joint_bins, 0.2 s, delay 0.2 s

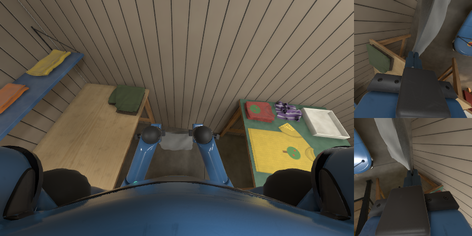R joints -26 -11 138 -13 -101 -69, 405 -108 211, 47 0 -88, 88 0 47, 4. L joints -26 -11 138 -12 -101 -69, 405 107 211, 47 0 -88, -88 0 -47, 3. Torso joints 727. Base. Head 0 58. Camera 99 0 858, 53 0 -85, 0 -100 0

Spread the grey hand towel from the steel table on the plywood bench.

130 129 126 129 128 127 3 128 130 126 128 128 128 3 128 134 124 134 128 128
